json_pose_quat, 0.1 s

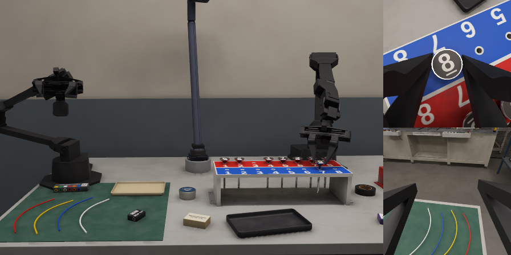R 257 -473 1179, 98 2 -21, 3 -100 5, 66. L 372 315 976, 47 -35 -81, -59 -81 1, 31. Camera 1424 -236 1291, -97 14 -19, 15 99 0
{"right": {"position": [0.257, -0.473, 1.179], "rotation": [0.012, 0.779, 0.029, 0.626], "gripper": 0.066}, "left": {"position": [0.372, 0.315, 0.976], "rotation": [0.099, 0.904, -0.296, 0.293], "gripper": 0.031}}

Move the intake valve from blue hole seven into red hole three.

{"right": {"rotation": [0.011, 0.779, 0.028, 0.626]}, "left": {"position": [0.373, 0.315, 1.005], "rotation": [0.101, 0.903, -0.296, 0.293], "gripper": 0.026}}
